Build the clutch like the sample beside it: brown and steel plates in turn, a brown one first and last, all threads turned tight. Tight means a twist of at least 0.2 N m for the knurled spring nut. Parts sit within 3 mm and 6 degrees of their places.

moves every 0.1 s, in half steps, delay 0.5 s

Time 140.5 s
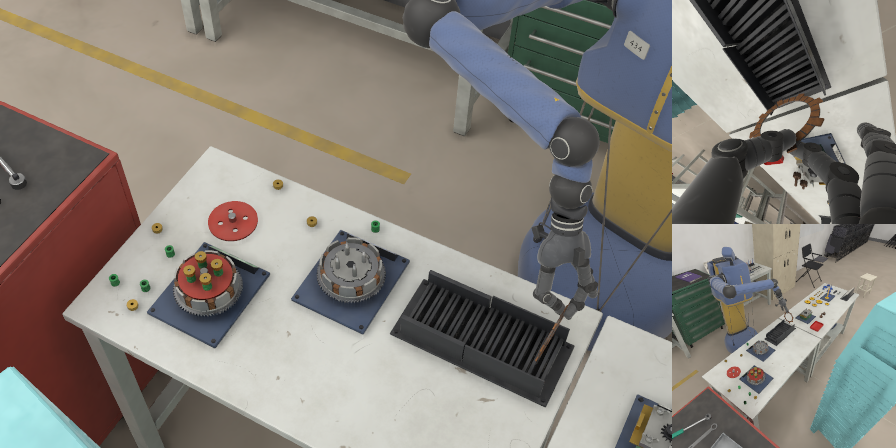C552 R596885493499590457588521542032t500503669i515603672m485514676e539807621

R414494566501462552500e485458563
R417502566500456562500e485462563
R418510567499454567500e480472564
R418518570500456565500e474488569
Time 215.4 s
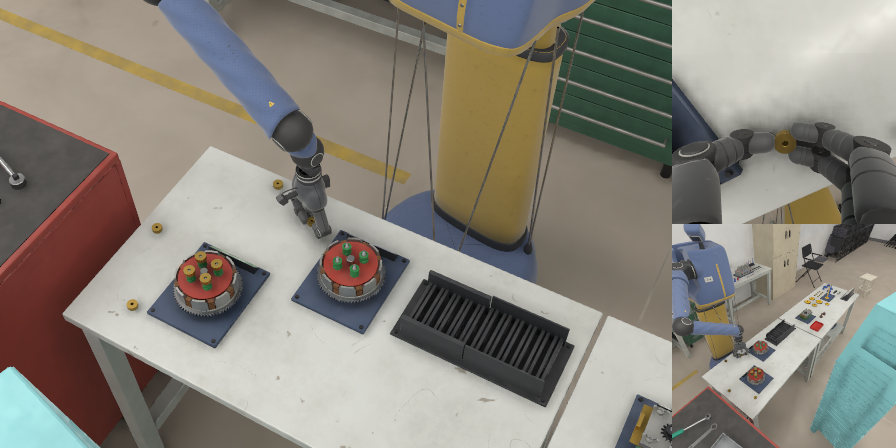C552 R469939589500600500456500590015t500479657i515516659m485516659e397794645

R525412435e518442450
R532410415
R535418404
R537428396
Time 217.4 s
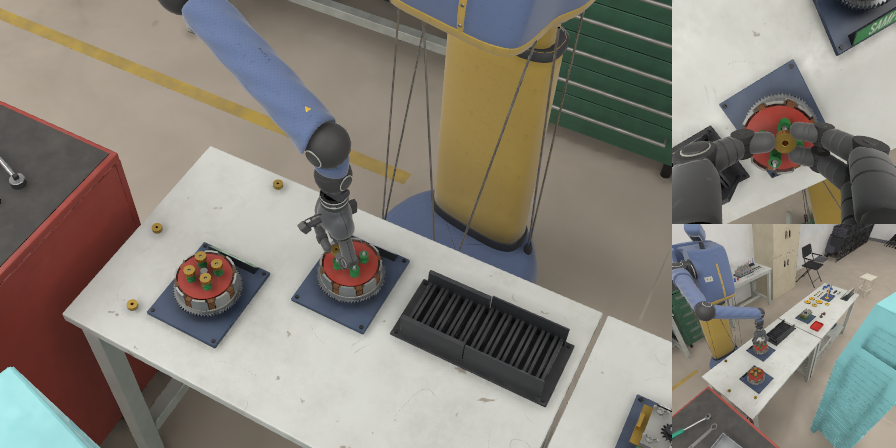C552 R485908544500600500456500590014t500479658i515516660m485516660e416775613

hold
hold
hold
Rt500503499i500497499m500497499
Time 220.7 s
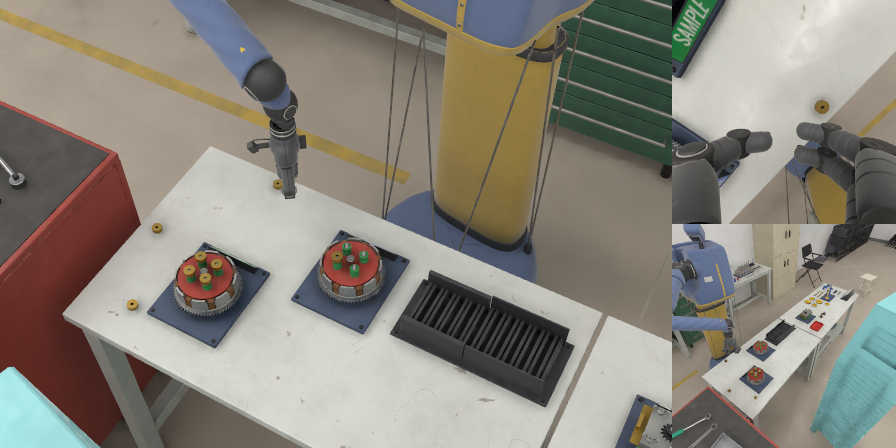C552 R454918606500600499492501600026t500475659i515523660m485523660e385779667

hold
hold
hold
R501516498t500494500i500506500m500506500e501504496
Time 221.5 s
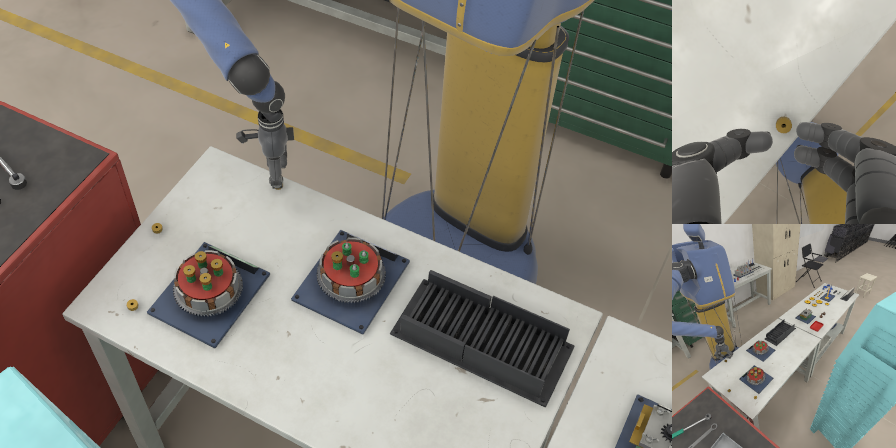C552 R447927620500600500495500600026t500475659i515523660m485523660e382785686

R503526503
R503514500
hold
hold
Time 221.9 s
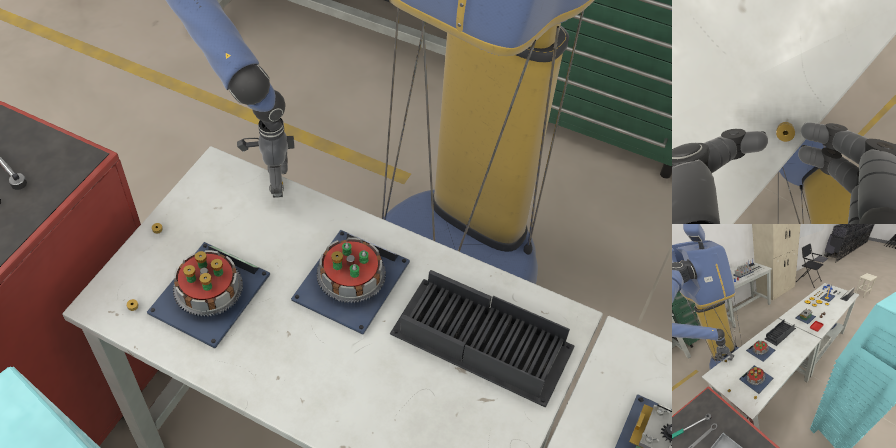C552 R447934620500600500496500600037t500469658i515529660m485529660e383788684

hold
Rt500506500i500495500m500495500
hold
Rt500505500i500495500m500495500
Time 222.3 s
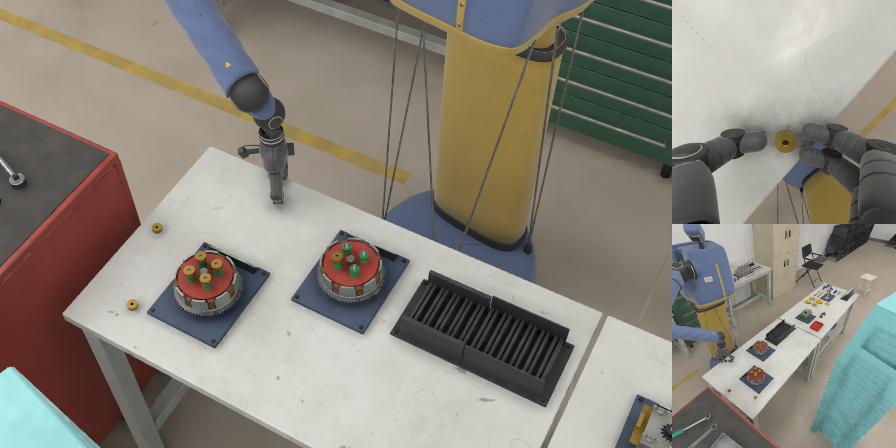C552 R447939620500600500496500600038t500469658i515529660m485529660e383792684

Rt500503500i500495500m500495500
Ri500495500m500495500
Rt500502500i500495500m500495500
Rt500503500i500495500m500495500
Rt500504500i500495500m500495500
Rt500504500i500495500m500495500
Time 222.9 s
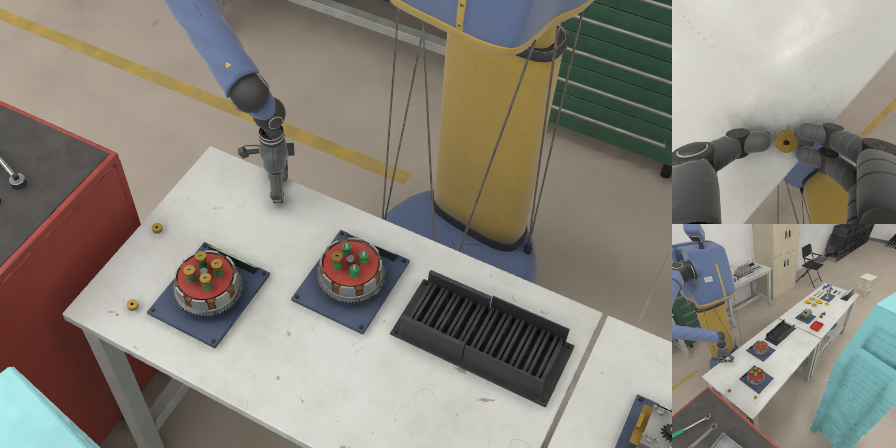C552 R447939620500600500496500600028t500474658i515525660m485525660e383792684

Rt500499500i500499500m500499500
Rt500502498i500498498m500498498
Rt500505496i500496497m500496497
Rt500507496i500495497m500495497
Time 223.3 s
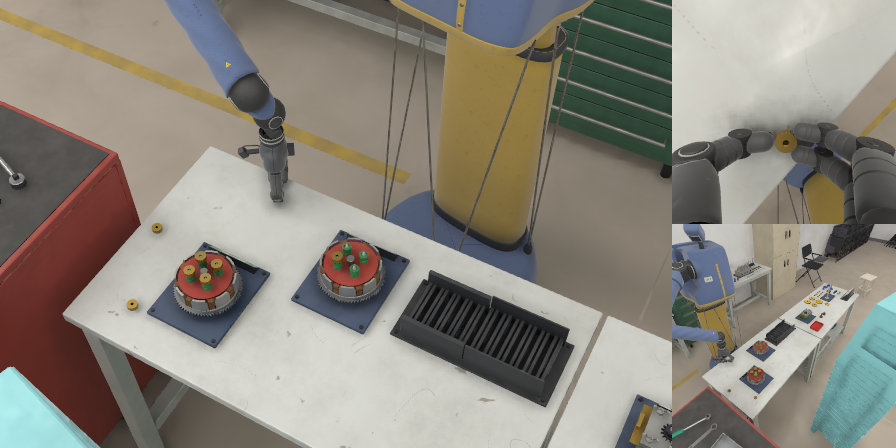C552 R447939620500600500496500600020t500477659i515519660m485519660e383792684

hold
R503490500t500507498i500494498m500494498
R503478500
R505464497
R510454488
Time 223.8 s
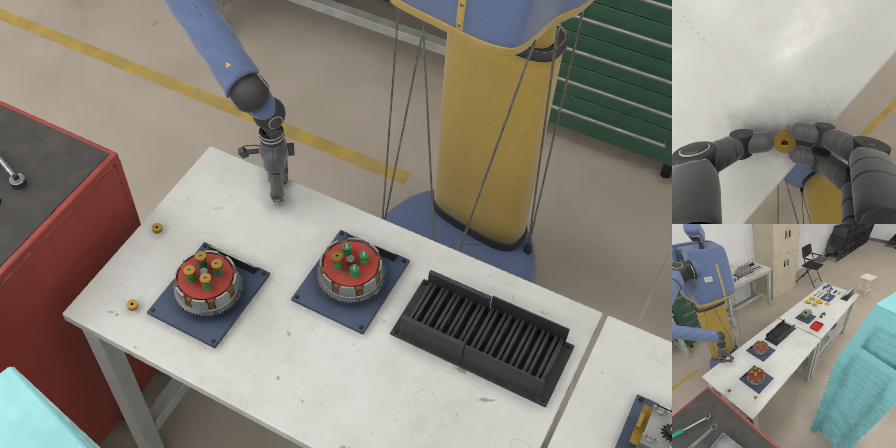C552 R447939620500600500496500600016t500478658i515517660m485516660e383792684

R521446471e501468467
R539440449
R553438430
R563444417
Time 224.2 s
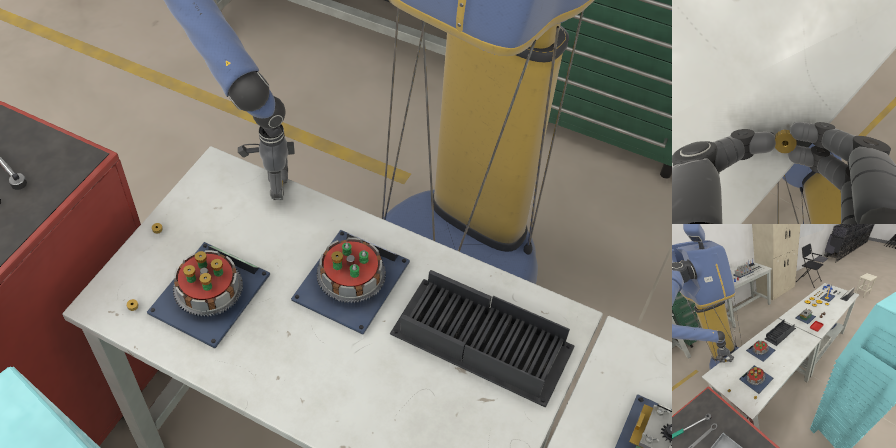C552 R447937620500600500496500600014t500479658i515516660m485516660e383791684

R564450413
R568456411e537486396
R568462411e544484394
R568464408
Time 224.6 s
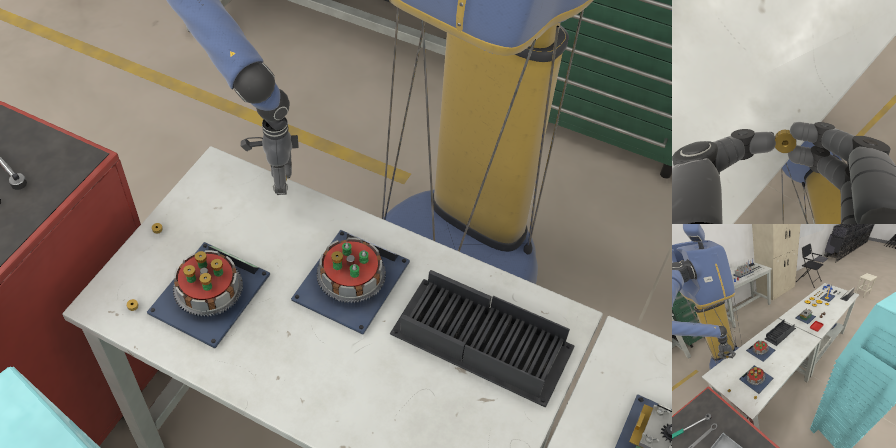C552 R451926613500600500496500600014t500479658i515516660m485516660e383785677

R569466407
R571470408
R572472407
R572476407e561490410
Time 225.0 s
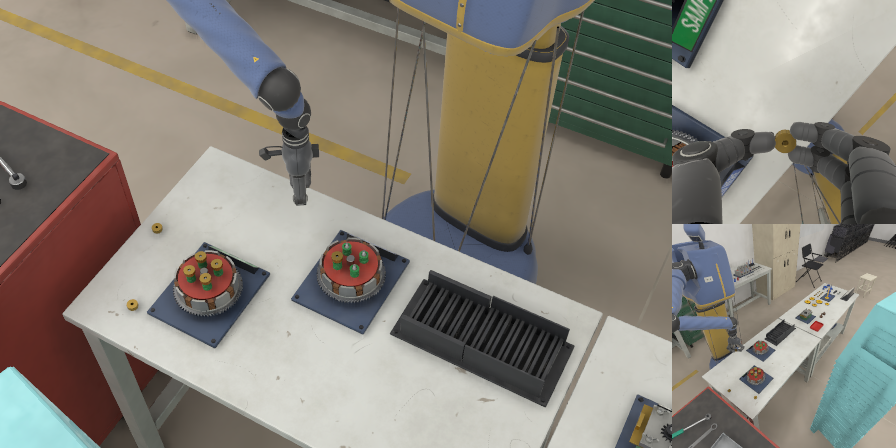C552 R465916595500600500496500600014t500479658i515516660m485516660e390781655

R570484410
R565490416
R552500431
R538510451
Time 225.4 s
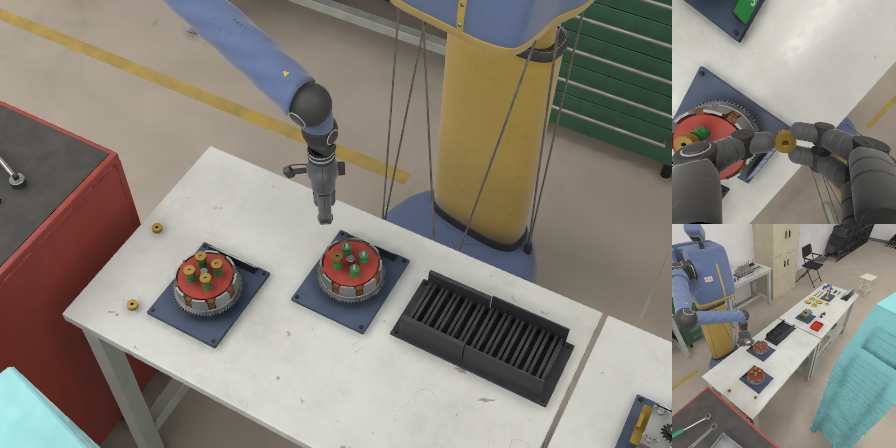C552 R480909575500600500496500600014t500479658i515516660m485516660e401779633

R522512474
R510506490
hold
hold
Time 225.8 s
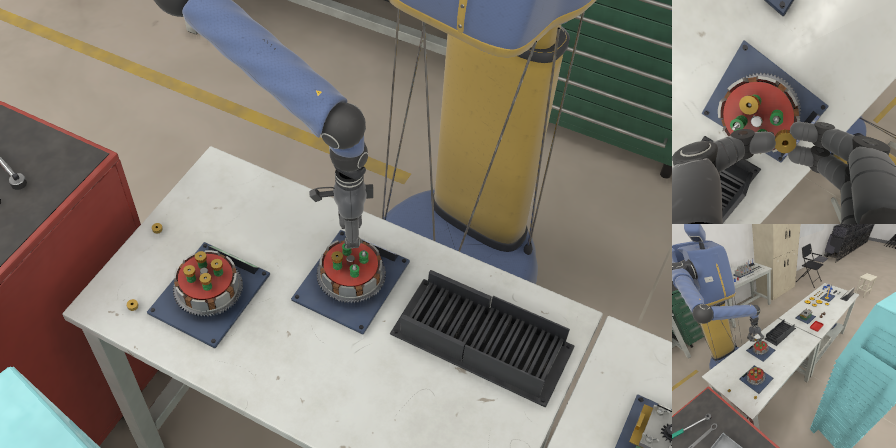C552 R495906555500600501496499600014t500479658i515516660m485516660e415778615

R504510501499500502500
R504520501500498503500
R504522501500498503500
R503516500
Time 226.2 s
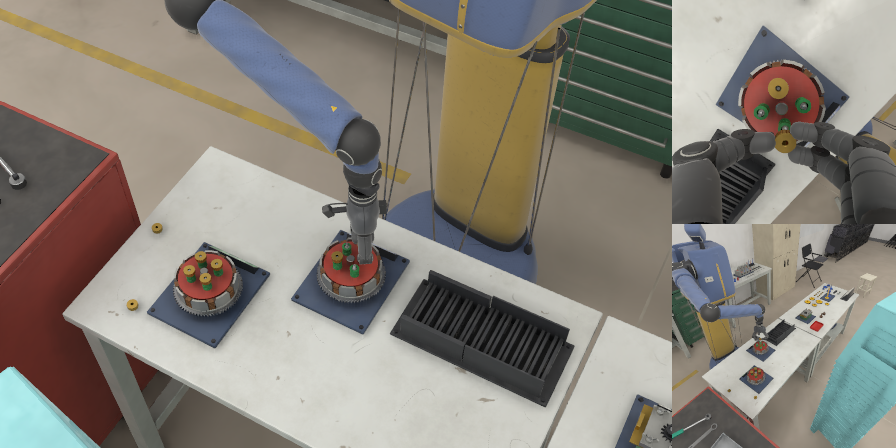C552 R500908548500600501496500600014t500479658i515516660m485516660e421781609

hold
hold
R502500501
hold
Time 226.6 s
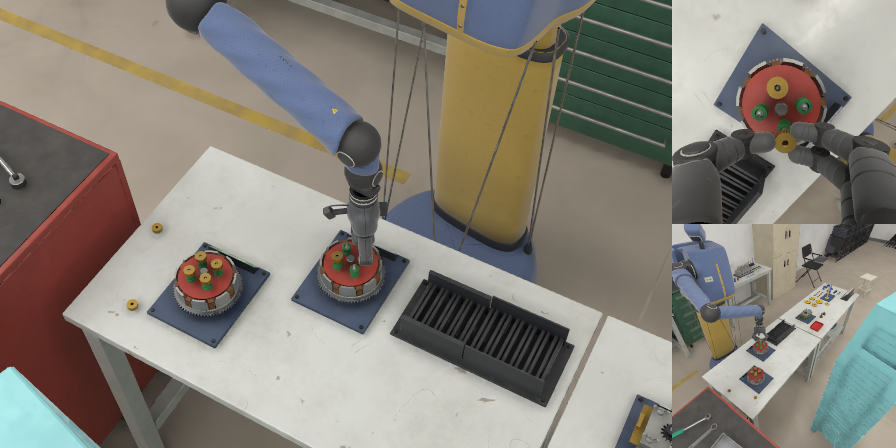C552 R500910548500600500495500600014t500479658i515516660m485516660e422782608

hold
hold
Rt500503499i500497499m500497499
Rt500500499i500499500m500499500
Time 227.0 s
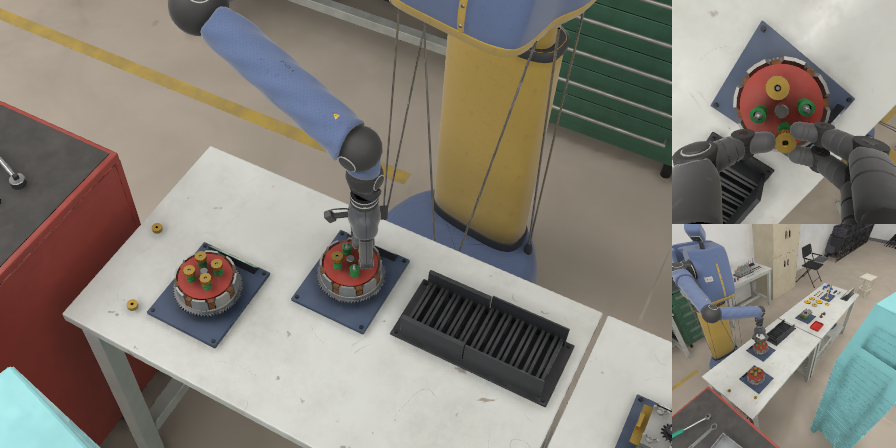C552 R500913548499600500495500600014t500479658i515516660m485516660e422784608

Rt500499500i500501500m500501500
Rt500497500i500503500m500503500
Rt500496500i500504500m500504500
Rt500496500i500506499m500506499
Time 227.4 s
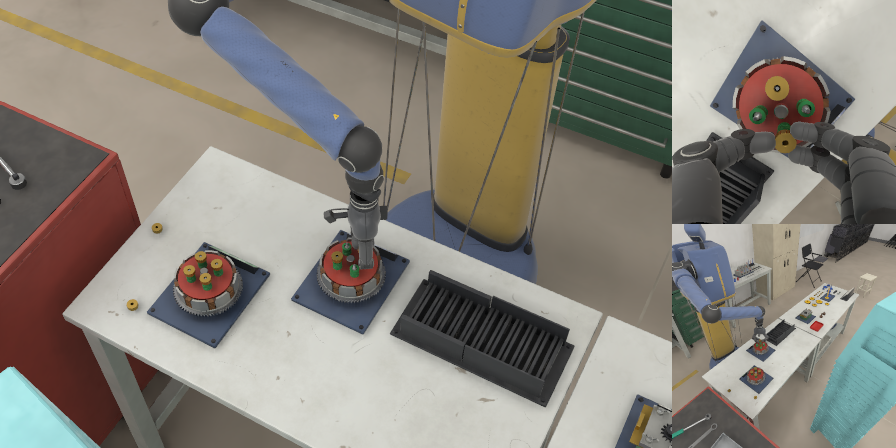C552 R500913548499600500495500600014t500479658i515516660m485516660e422784608

Rt500498500
Rt500501500i500503500m500503500
Rt500501500
hold
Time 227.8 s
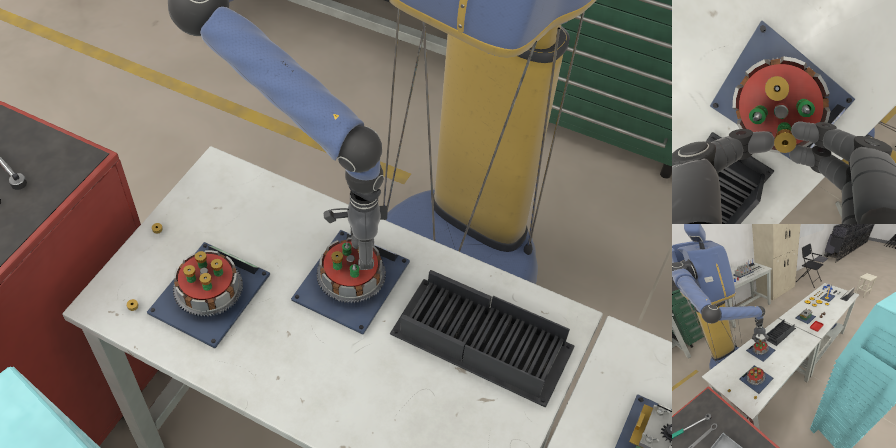C552 R500913548499600500495500600019t500477658i515519661m485518660e422784608

R502486501
R499468502
R482460506
R456466515
R424478526500506500500e449478552
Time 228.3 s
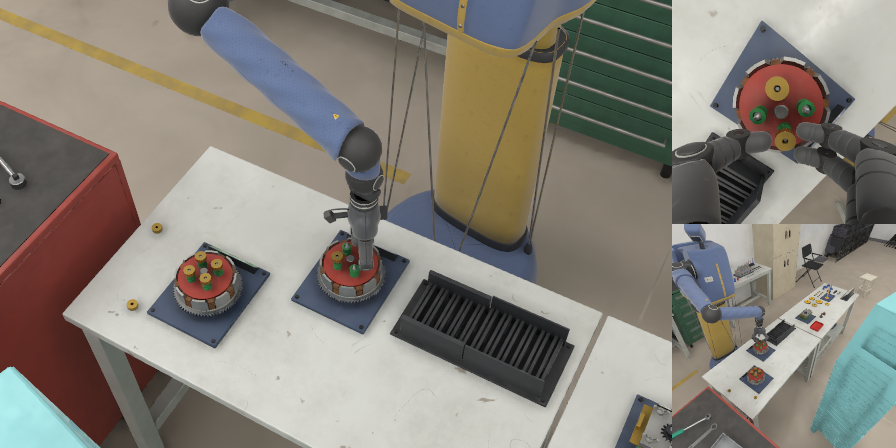C552 R500913548499600500495500600026t500475658i515523660m485523660e422784608

R399486534500512500500e437480570
R385492535500522500500e431484583
R381498537500532500500
R383500538500538500500
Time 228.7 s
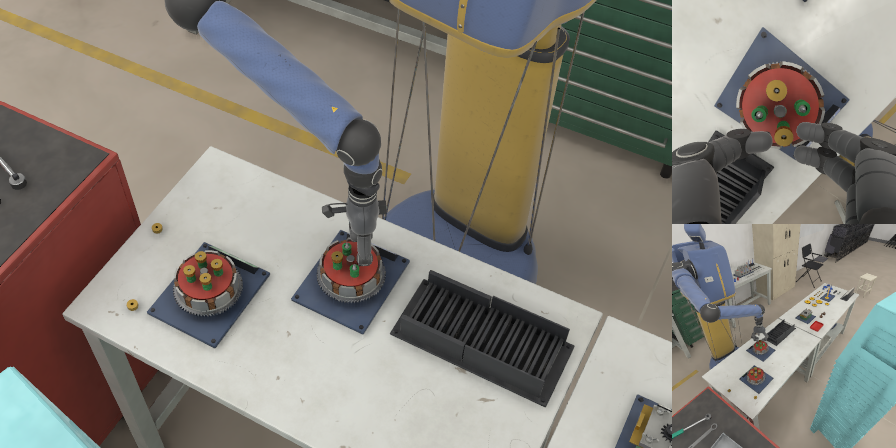C552 R498908549499600500495500600026t500475658i515524660m485523660e420780609

R384504539500542500500
R386506538500544500500
R384506536502544501500
R381508537502544501500e463500579
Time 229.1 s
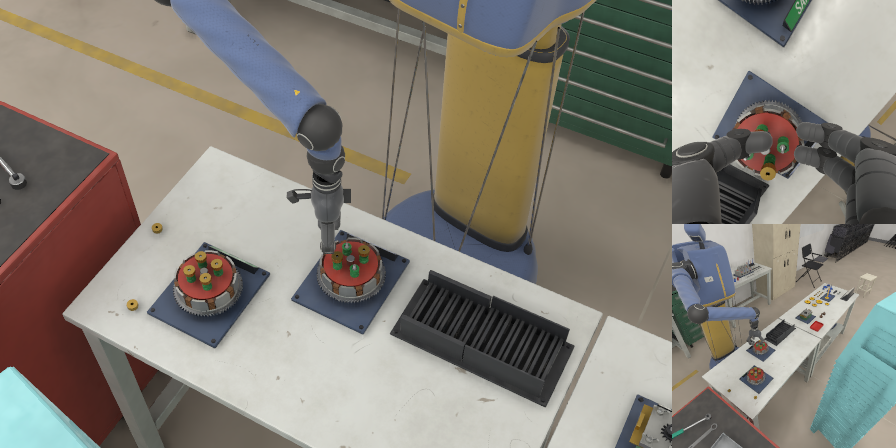C552 R477905555499600500504500600026t500475658i515524660m485523660e407776624

R384510536499542502500
R383512535499542502500
R383514538499544502500
R383516538499544502500
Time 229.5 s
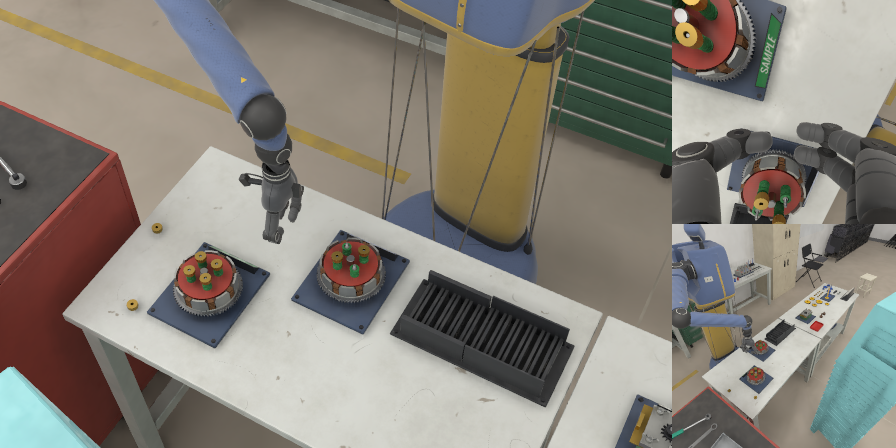C552 R454906562500600500531500595026t500475658i515524660m485523660e394776644

R386518538500542500500e484512560
R386522538500538500500e488506549
R385524535499532502500
R391530534500522503500
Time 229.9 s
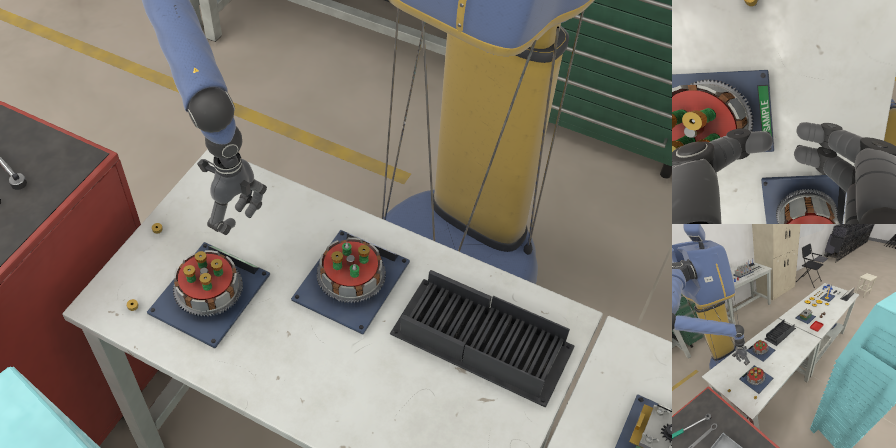C552 R425909571500600500563500578026t500475658i515524660m485523660e387777662

R401536532500510503500
R421542526499504502500
R450540516
R476528506
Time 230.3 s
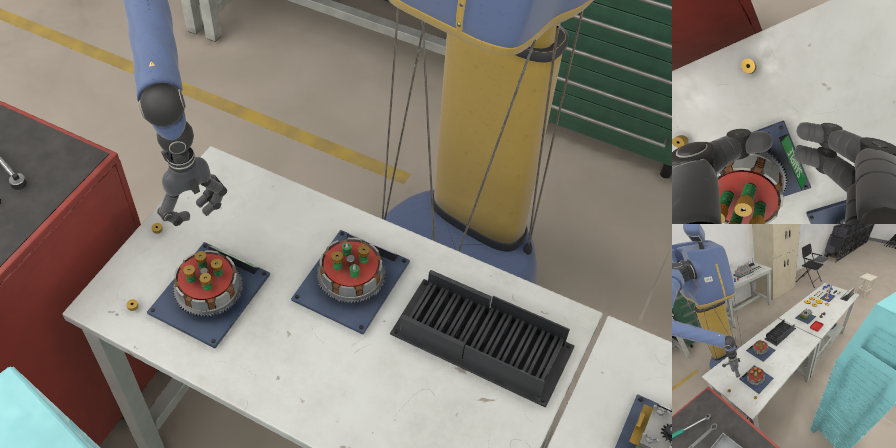C552 R399913579501600500584499554026t500475658i515524660m485523660e383779675

R496512502
R503500500
hold
hold
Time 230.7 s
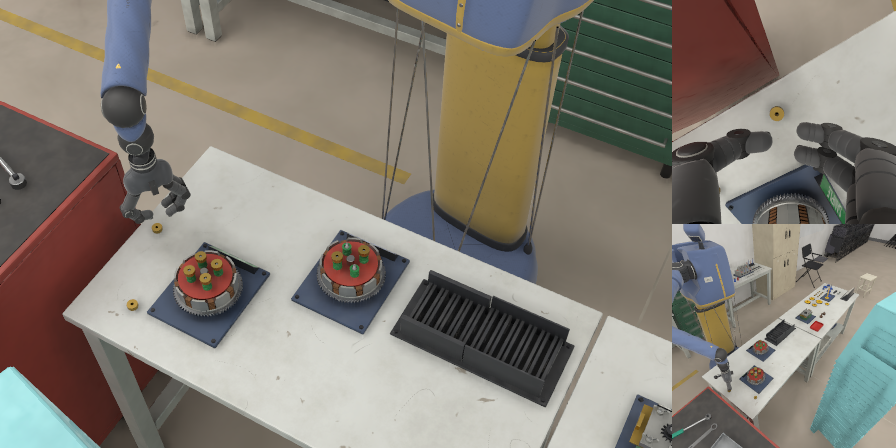C552 R377922586501600500589499545026t500475658i515524660m485523660e382783681

hold
R503516500t500496500i500504500m500504500
R503534500t500494500i500506500m500506500
R503542500
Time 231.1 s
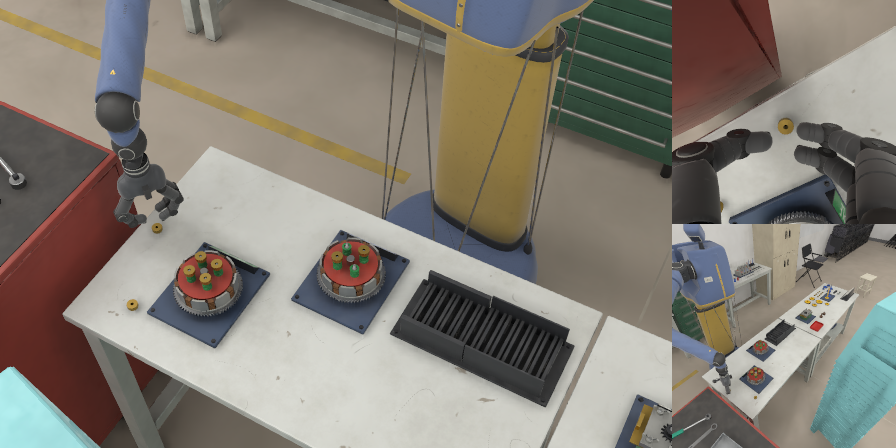C552 R373926587500600500589500545026t500475658i515524660m485523660e383785682

R503538500
R503532503e507518482
R504526501e507516482
R503512500
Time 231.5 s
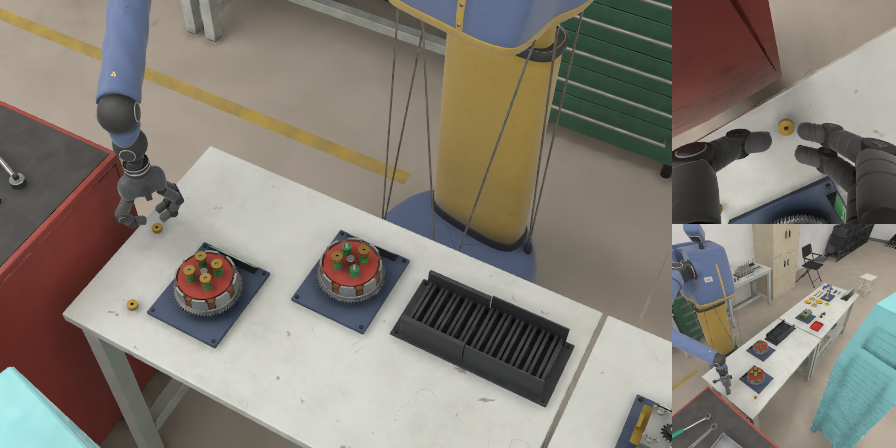C552 R373929587500600500589500545030t500473658i515526660m485525660e383786681

hold
hold
hold
R503498500
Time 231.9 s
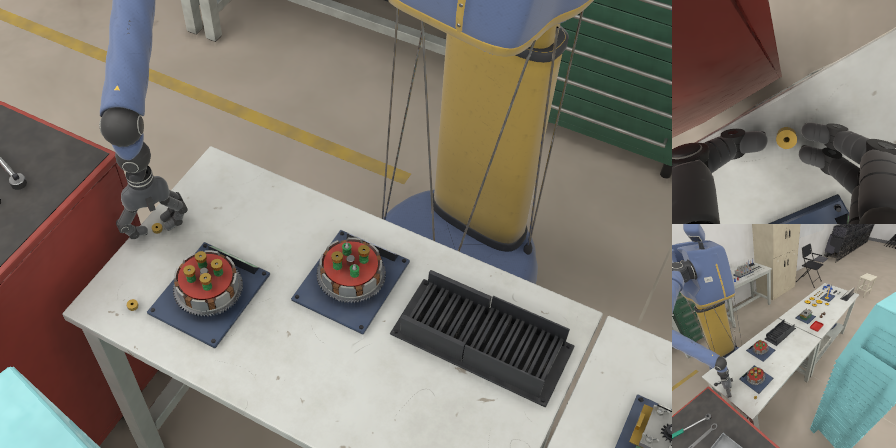C552 R373937587500600500589500545038t500469658i515530660m485529660e384791678

Rt500506500i500496500m500496500
Rt500507500i500495500m500495500
Ri500495500m500495500
Ri500495500m500495500
Rt500501500i500495500m500495500
Rt500502500i500495500m500495500
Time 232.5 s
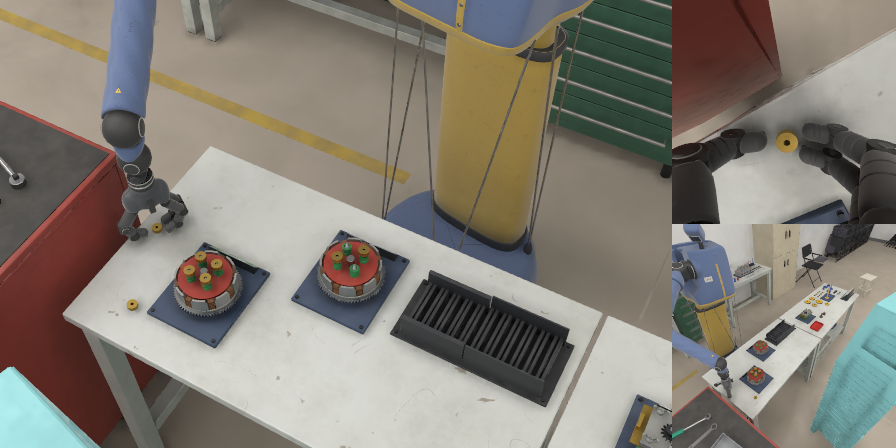C552 R373939587500600500589500545038t500469658i515530660m485529660e385792678

Rt500503500i500495500m500495500
Rt500503500i500495500m500495500
Rt500504500i500495500m500495500
Rt500499500i500499500m500499500
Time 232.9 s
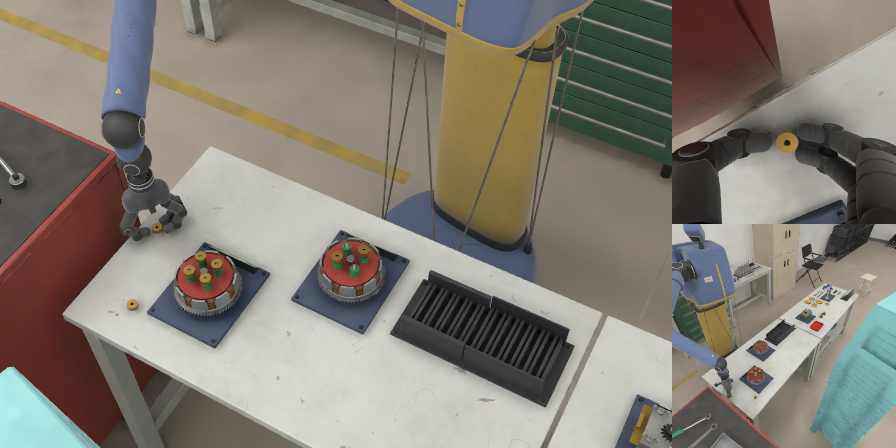C552 R373939587500600500589500545026t500476658i515524660m485524660e385792678

Rt500502498i500498498m500499498
Rt500505496i500496497m500497497
R503494503t500507496i500495497m500495497
R504482501
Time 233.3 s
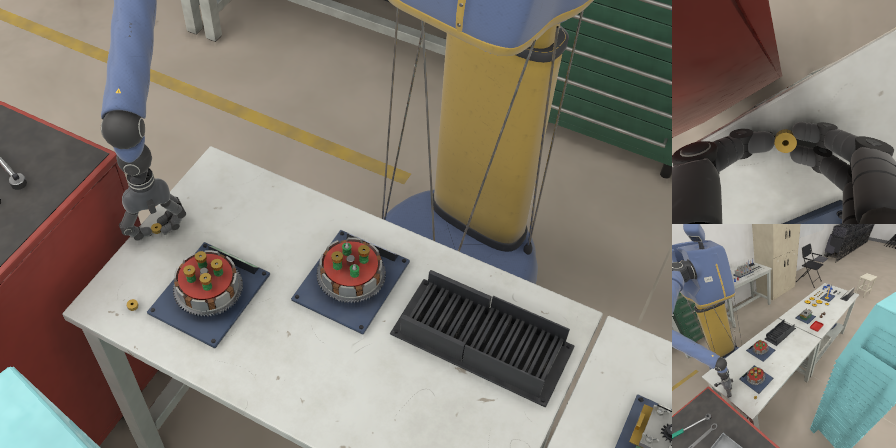C552 R373939587500600500589500545018t500478659i515518660m485518660e385792678

R506470499t500506498i500494498m500495498
R515458497
R532450493t500506498m500495498
R558444483
